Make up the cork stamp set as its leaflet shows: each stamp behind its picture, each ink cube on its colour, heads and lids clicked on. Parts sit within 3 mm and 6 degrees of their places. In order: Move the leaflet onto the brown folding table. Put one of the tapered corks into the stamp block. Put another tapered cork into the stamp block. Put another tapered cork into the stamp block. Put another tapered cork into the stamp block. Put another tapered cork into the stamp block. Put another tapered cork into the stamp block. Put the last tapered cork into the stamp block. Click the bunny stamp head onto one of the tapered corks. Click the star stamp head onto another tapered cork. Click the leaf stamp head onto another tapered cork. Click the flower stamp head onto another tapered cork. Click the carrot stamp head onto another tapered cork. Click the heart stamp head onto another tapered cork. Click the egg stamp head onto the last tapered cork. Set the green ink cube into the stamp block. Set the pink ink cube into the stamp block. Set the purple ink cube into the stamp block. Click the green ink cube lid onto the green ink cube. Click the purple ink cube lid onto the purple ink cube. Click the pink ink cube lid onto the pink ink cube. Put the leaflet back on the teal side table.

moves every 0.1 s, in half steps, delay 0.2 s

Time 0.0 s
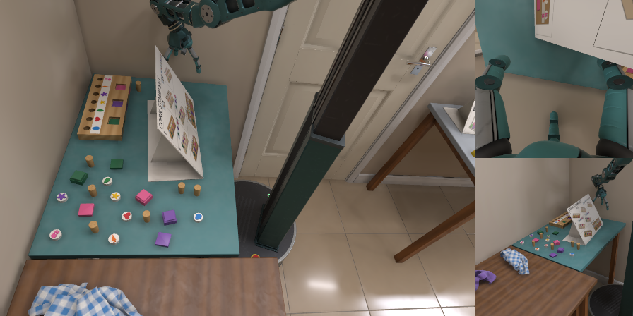C549 R466690529500600500403500524148t500416653i573542653m427542653e498611494

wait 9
R498498500
R490490500500502500500t500506500i495497500m505497500
R478480499500502502500t500512500i490494500m510494500
R458464496498498504500t500511500i490494500m510494500
R438446493496490508500t500509500i491495500m509495500
R421434490495474512500t500506500i491495500m509495500
R411428486497458516500t500505500i491495500m509495500
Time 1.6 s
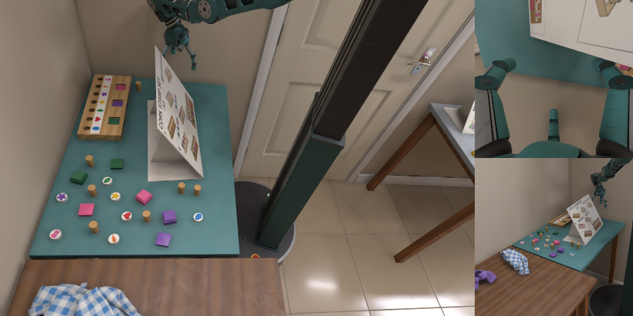C549 R461686529498600499403498525130t500427653i563537653m437537653e495607495

R407422486503442518500t500505500i491495500m509495500
R413420490507430518500t500507500i491495500m509495500
R430418493513422513500t500508500i491495500m509495500
R448420494516418507500t500508500i490494500m510494500
R471424489516418499500t500508500i490494500m510494500
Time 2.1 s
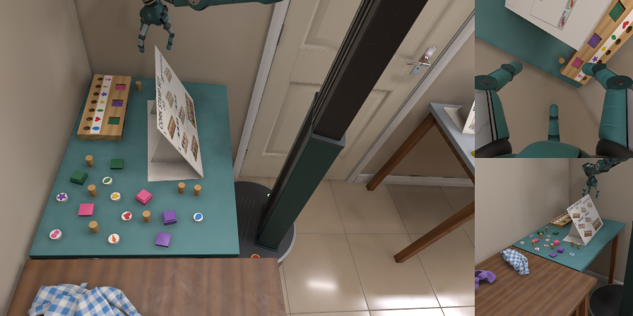C549 R440668526486599495402486487107t500435653i552530653m448530653e485598491

R491426480512420495500t500508500i490494500m510494500
R506432466506420492500t500508500i495497500m505497500
R518440453503418488500t500509500i495497500m505497500
R519454439501414486500t500512500i496498500m504498500
R519468427499412488500t500503499i494497499m506497499
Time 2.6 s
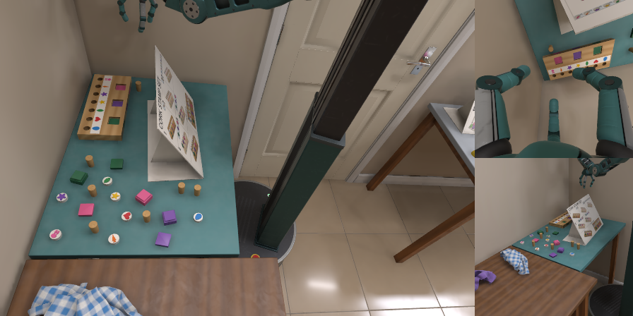C549 R430646522487599496439489421077t500448653i538522653m462522653e485605482

R518482413502412490500t500514496i480488493m520488493
R519492401506414492500t500504500i499500500m501500500
R527498391508426496500t500511498i491495497m509495497
R535504388508442500500t500497502i510506503m490506503
R534508406504464504500t500497501
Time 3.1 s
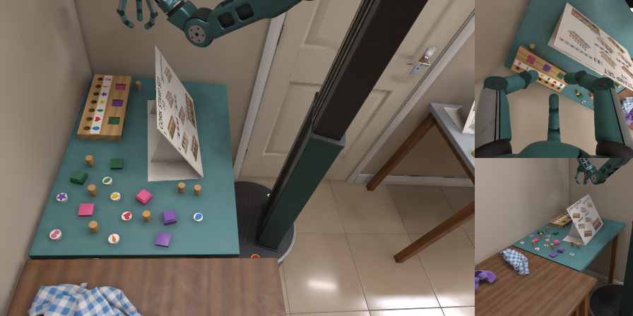C549 R436636502502600495515494401046t500463651i524514650m476514650e490616470

R527510435500484506500
R517510467496494504500
R506508490
hold
hold
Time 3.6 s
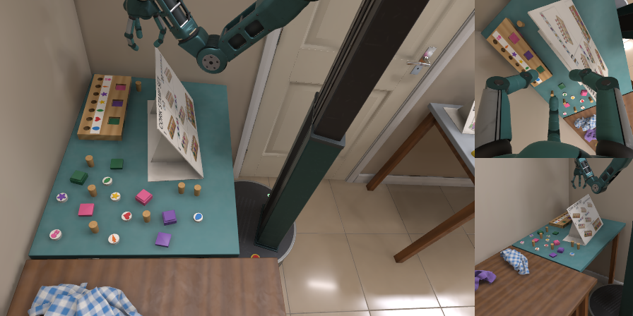C549 R444638478500600501552501415060t500462652i533519653m467519653e499627458

R500500500
hold
R502500500
R508500506502500506500
R517500511505500512500
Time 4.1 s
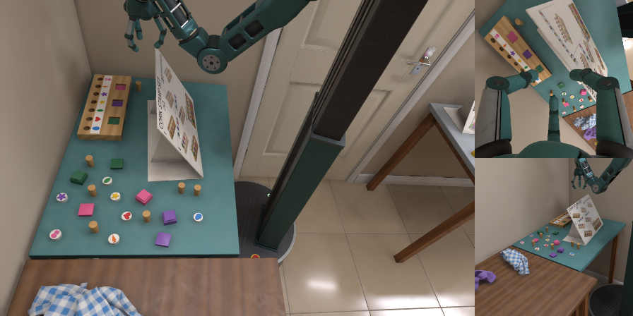C549 R444638478500600500552500415060t500462652i533519653m467519653e500627458

R537500520505500514500
R557500529505500512500
R576508541
R584518548502500500500
R576524547500500494500
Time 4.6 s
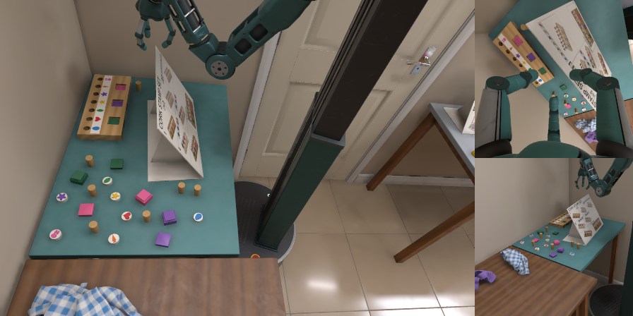C549 R452638483490599503552508415060t500462652i533519653m467519653e508633459

R562524537497500488500
R541524526495500486500
R523524515493500486500
R510516506
hold
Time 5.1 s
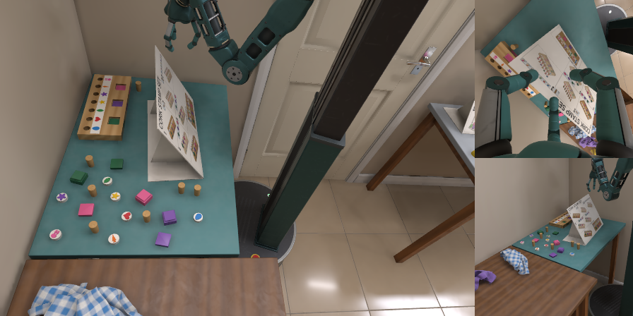C549 R470644494496600502552504415060t500462652i533519653m467519653e520638463

hold
hold
B499500503
R500500500 B495500512
B490500525
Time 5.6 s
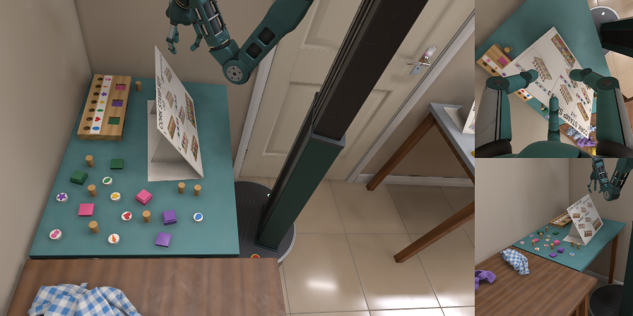C549 R472646494500600500552500415060t500462652i533519653m467519653e521638463

B485499539
R504498496500498500500 B480499550
B476499558
R502498498 B473498566
B471498573
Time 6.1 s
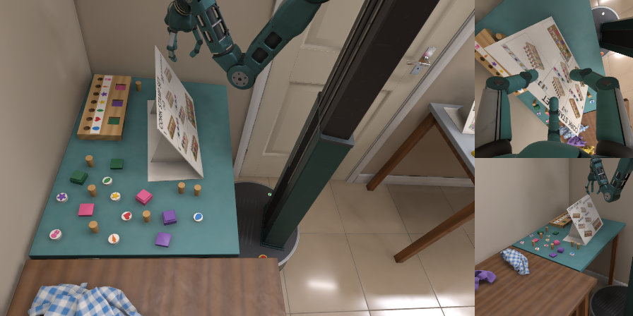C549 R473646482500600500562500421060t500462652i533519653m467519653e526638457

B470498574
B470498574
B471498572
B473498567
B476498560
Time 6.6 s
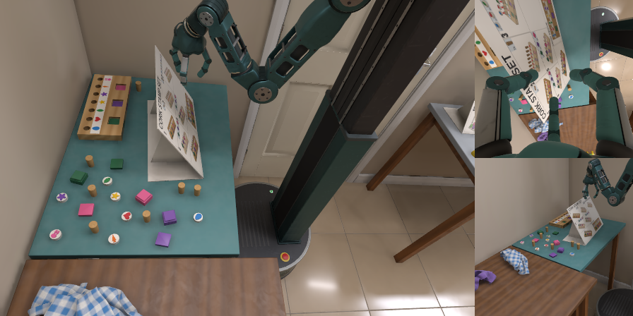C549 R483646452500600500581500441060t500462652i533519653m467519653e540638443

B479499552
B483499540
B488499529
B494499517
R496502502
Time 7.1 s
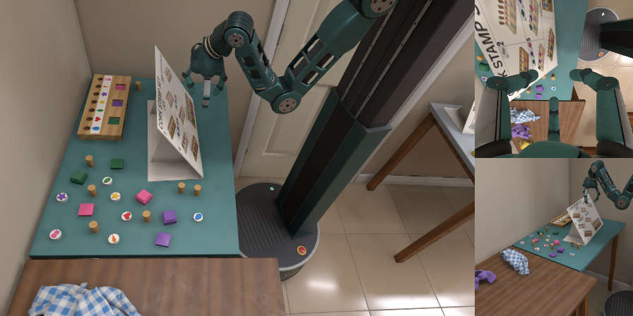C549 R497646432500600500592500460060t500462652i533519653m467519653e554638434

R496502502
hold
hold
hold
R493500503500506500500 B500500500
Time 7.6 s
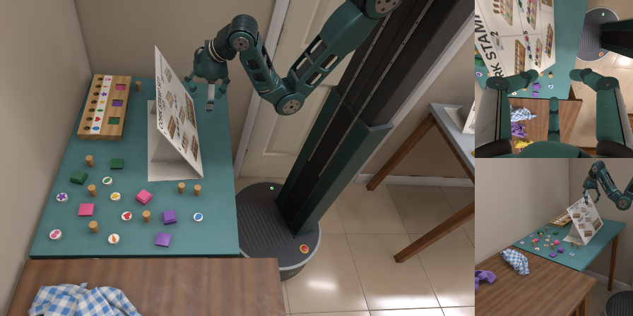C549 R498646429500600500593500463060t500462652i533519653m467519653e556638434

R478504507499514497500
R457506515499526494500
R440508522497536493500
R427508531497544493500
R421506536499548494500
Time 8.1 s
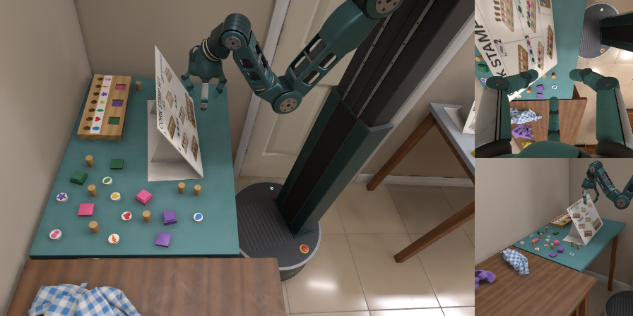C549 R494647431502600499588498453060t500462652i533519653m467519653e552636434

R421502539502544497500
R423500540508538498500
R426498542518522498500
R429498542527506496500
R435500541535494494500
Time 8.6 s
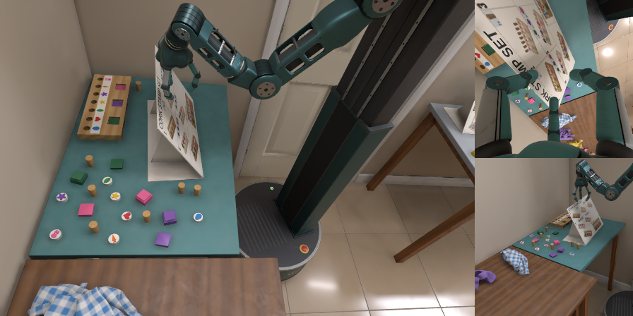C549 R473648441507600498562494422060t500462652i533519653m467519653e534626435

R441502538538486494500
R458508530532484492500
R474512521523486494500
R488512514512492496500
R497508508504496501500
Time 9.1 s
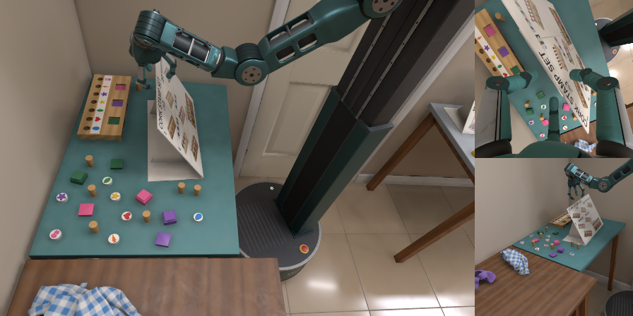C549 R456649452513596526565512425060t500462652i533519653m467519653e523614433

R501504503
hold
hold
R504514498t500505500i495497500m505497500
R506526499500498500500
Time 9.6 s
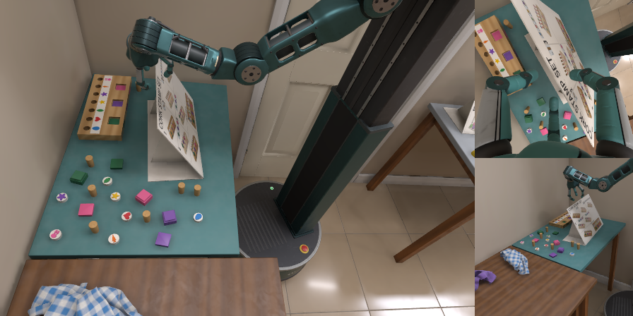C549 R455651454513594532568515428060t500462652i533519653m467519653e523614432

R507534504t500505500
R506534509t500505500i495497500m505497500
R503530509t500505500i495497500m505497500
R504524508t500505500i495497500m505497500
R501516506t500505500i495497500m505497500
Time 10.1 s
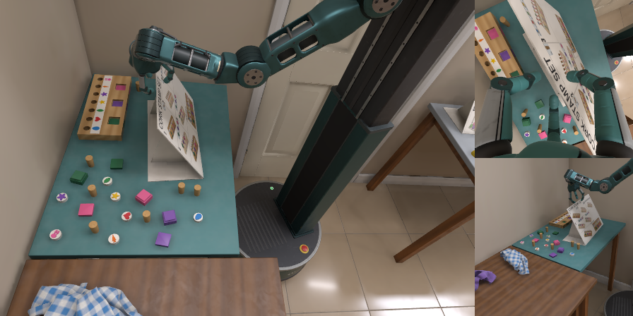C549 R456657455513594532568515429048t500468652i528516653m472516653e525617433

R501510503t500505500i495497500m505497500
R502506501t500505500i495497500m505497500
R502504501t500505500i495497500m505497500
R501502503t500505500i495497500m505497500
R501504503t500505500i495497500m505497500
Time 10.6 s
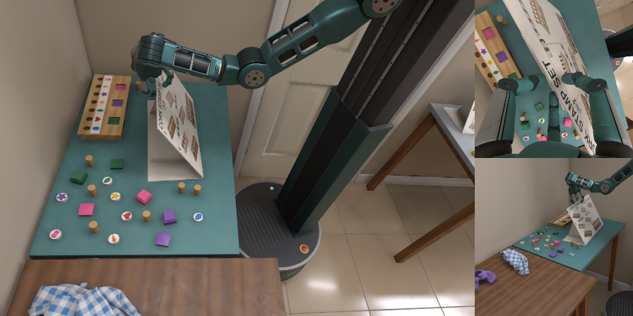C549 R457662457513594532568515429031t500476652i520512653m480512653e526618434

Rt500505500i495497500m505497500
R500502500t500505500i495497500m505497500
R500502500t500505500i495497500m505497500
R502500501t500505500i499499499m505497499
R509496501t500505500m505497499
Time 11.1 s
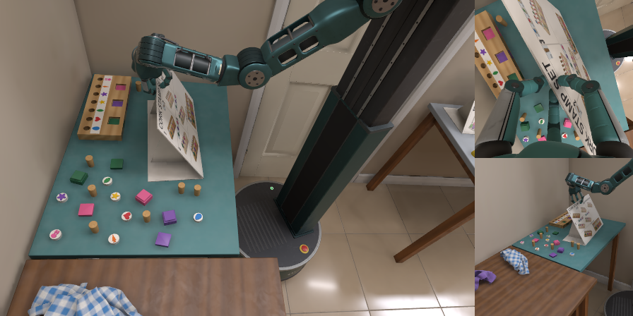C549 R457663457513594532568515429015t500484652i514508653m487508653e526618434

R515490503t500505500i500500499m505497500
R530482505t500506500
R543476507t500506500m504498500
R552472508t500504498i496498498m504497497
R554468509t500510494i487493493m513493491
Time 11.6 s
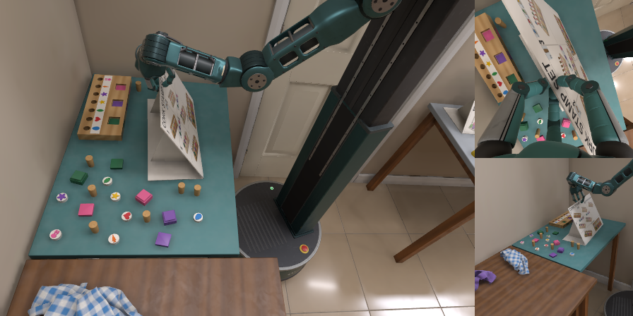C549 R460660458513594532569515429005t500490653i513507652m493504653e529622434

R545464508t500514491i482490489m518490487
R534458506t500515490i481489487m520489485
R521450504t500516489i480488486m522487483
R511444502t500518488i478487484m524486481
R504438501t500519488i477487483m525486480
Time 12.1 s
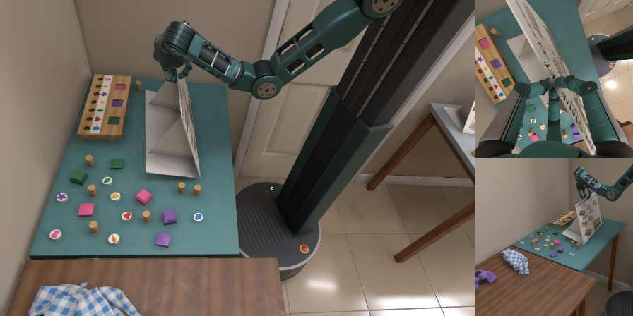C549 R473651460512594532569516429000t500493652i510506651m495503652e537628436

R501440498
R498450492501498498500
R497462483501496498500
R493478467500492500500
R490488450500486500500
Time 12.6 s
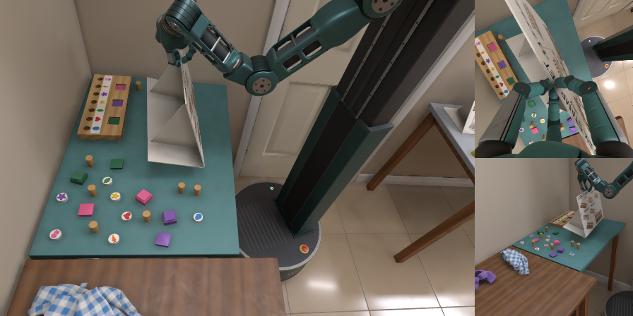C549 R474637460513594533569515429000t500493651i509505651m495503652e532624435

R489494433500482500500
R490496417500478500500
R493496402500474500500
R497494395500470500500
R501494393500470500500
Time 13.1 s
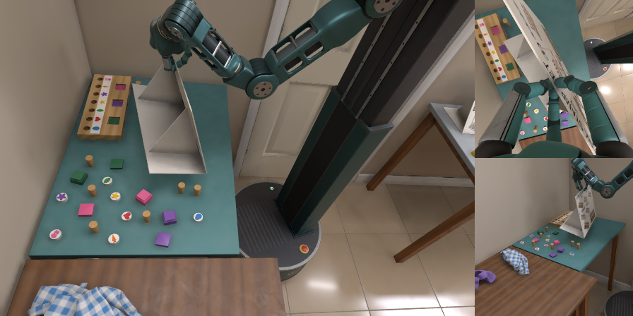C549 R472633445508594534578515440000t500493651i509505651m495503652e532622427

R507496392498472499500
R513496393498472499500
R518496392500470500500
R525496394500470500500
R529496395498470499500
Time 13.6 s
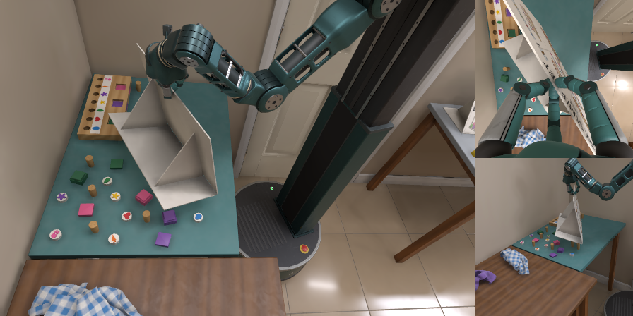C549 R472633415499594535592515464000t500493651i509505651m495503652e536621413

R535496396498472499500
R541498398499472502500
R545498400499470502500
R551498402498470499500
R556498405498472499500
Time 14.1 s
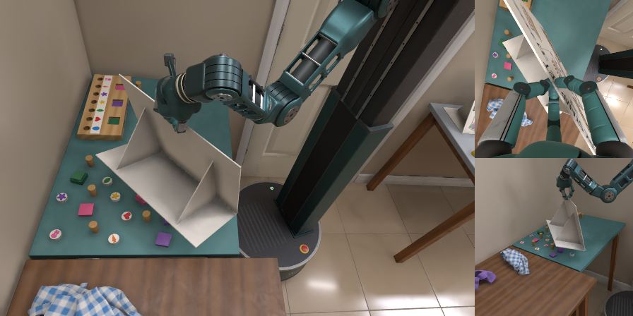C549 R480632389490594534598515488000t500493651i509505651m495503652e544620401

R562498407500472500500
R567498410500470500500
R570500412498470499500
R575500415498472499500
R580500419500472500500
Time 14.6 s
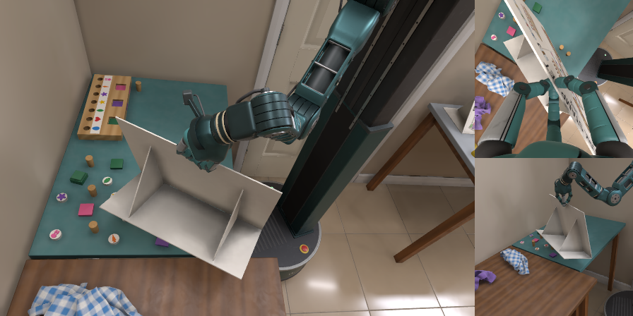C549 R497632360480593529597515519000t500493651i509505651m495503652e555620391

R584500424500470500500
R588502429498470499500
R585502436498472499500
R581502446500476500500
R568500459500480500500
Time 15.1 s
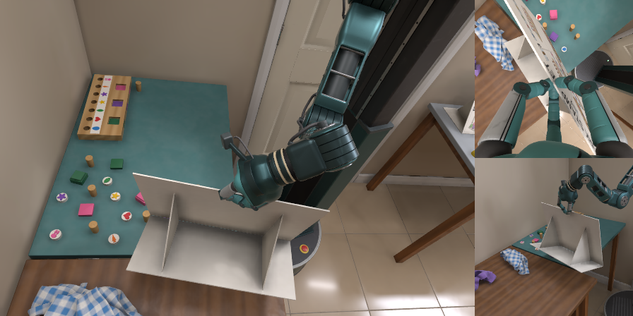C549 R519633338473594522588515545000t500493651i509505651m495503652e568619384

R553502470498484499500
R535502480498490499500
R521504490500494500500
R509508497
R503516499
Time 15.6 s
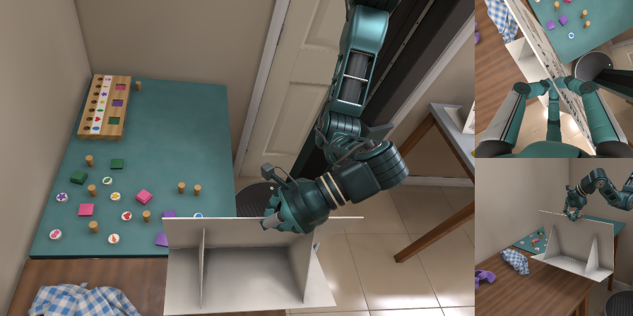C549 R535634327469594517579515559000t500493651i509505651m495503652e577619382

R500512500
hold
hold
R505502511499502497500
R508508517
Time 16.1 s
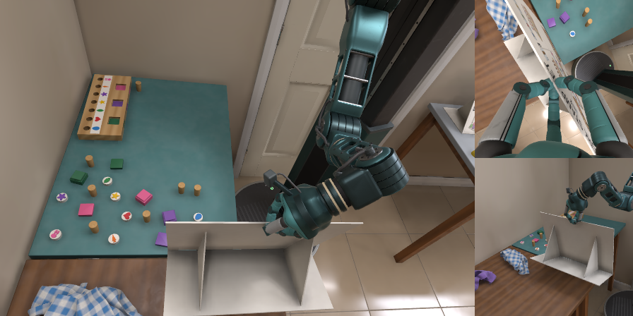C549 R537637326469594517578515560000t500493651i509505651m495503652e578620383

R506522513
R504536505
R502546501
R500548500
R501544496
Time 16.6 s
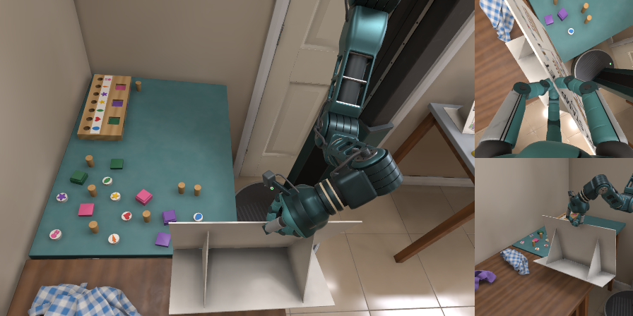C549 R538642329470594517579514560000t500493651i509505651m495503652e579623386

R502538489
R502530475
R503526459
R505526446
R505530441
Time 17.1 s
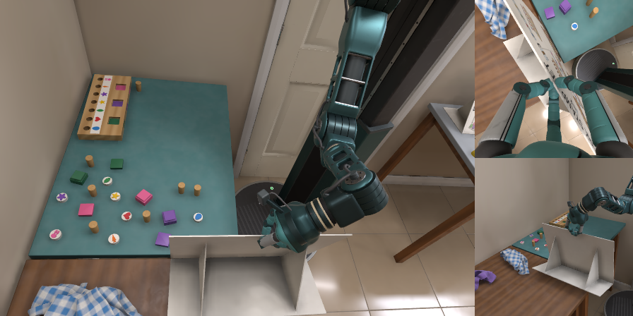C549 R539653327470594517579514559000t500493651i509505651m495503652e579625388

R503526445
R504526455
R501522469
R501518484
R502512494
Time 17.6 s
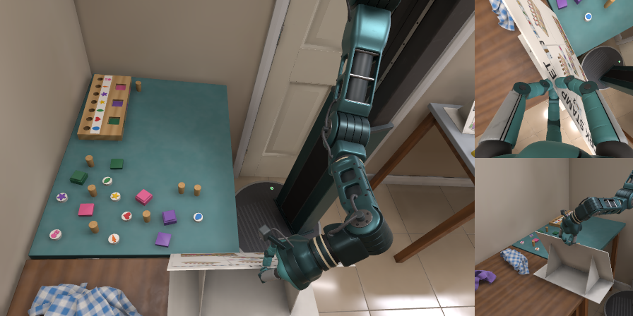C549 R540660311470594517579514560000t500493652i509505650m495503652e579614377

hold
hold
Rt500518488m523486481
R501508498t500507493i487493491m512493489
Rt500486500i507504500m490506499
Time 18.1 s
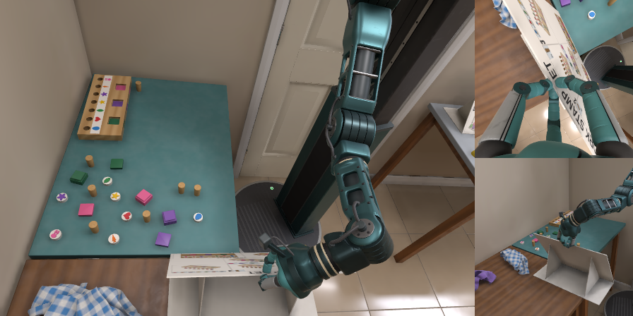C549 R540661309470594517579514560000t500493652i510506650m495503652e579611374

R501506498t500471501i521512502m474515501
Ri524514503m471517502
R501500498t500481501i520511502
R503496499i508505500m490506500
Ri502501500m497502500
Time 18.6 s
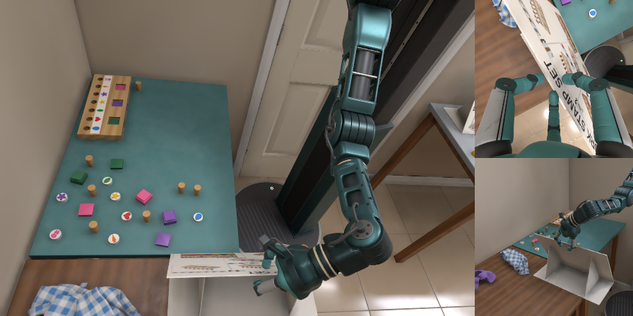C549 R540662308470594517579514560042t500469652i526515652m476514652e579611374

R499496502
R500496500
R504490498
R507482497
R511468495
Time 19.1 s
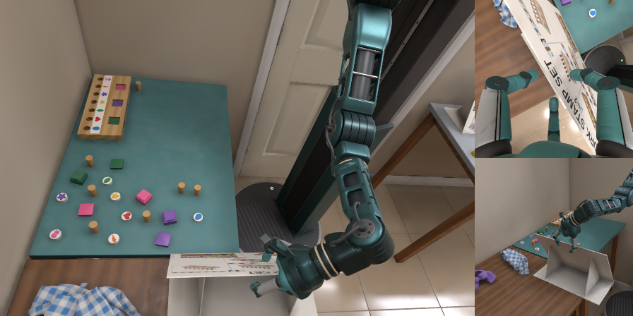C549 R540661308470594517579515559061t500461652i534519652m466519652e579611374

R513456492
R514450493
R514456493
R509474494
hold
